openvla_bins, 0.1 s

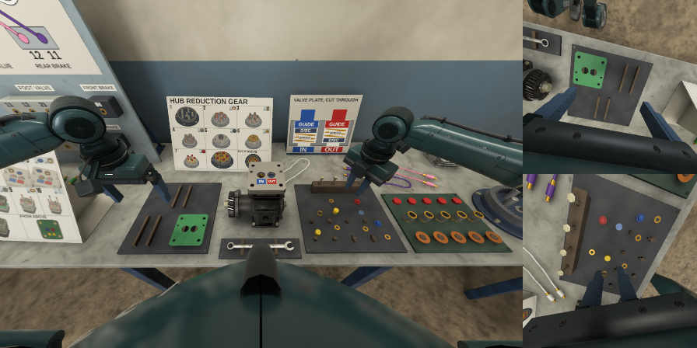R 276 41 517, 0 70 72, 52 61 -59, 25. L -297 57 433, 0 70 72, -100 0 0, 110. Base. Head 0 46. Camera 1324, 0 -70 -72

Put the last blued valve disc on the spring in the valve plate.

142 136 136 128 123 123 57 128 128 128 128 128 128 255 128 128 128 128 128
